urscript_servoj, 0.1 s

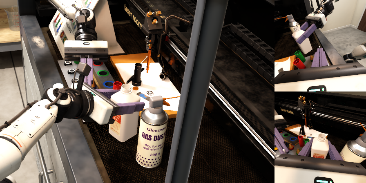R joints 81 33 -99 108 12 -31 -105, 569 63 106, 64 67 -37, 72 -69 0, 60. L joints 78 69 -98 107 -32 39 96, 445 127 74, 14 -88 -45, -99 -16 0, 1. Torso joints 284. Base. Camera 559 -793 726, 2 82 -57, 100 3 8
servoj([1.4107, 0.5716, -1.7327, 1.8830, 0.2051, -0.5452, -1.8266]) # right
rq_move(135) # right
servoj([1.3640, 1.2042, -1.7073, 1.8695, -0.5545, 0.6855, 1.6754]) # left
rq_move(252) # left
set_torso([0.284])
set_base([0.000, 0.000, 0.0000])

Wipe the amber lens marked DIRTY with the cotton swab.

servoj([1.4098, 0.5717, -1.7316, 1.8831, 0.2036, -0.5449, -1.8261]) # right
rq_move(159) # right
servoj([1.3660, 1.1699, -1.6985, 1.8127, -0.5465, 0.7117, 1.6724]) # left
rq_move(255) # left
set_base([0.000, 0.000, -0.0001])
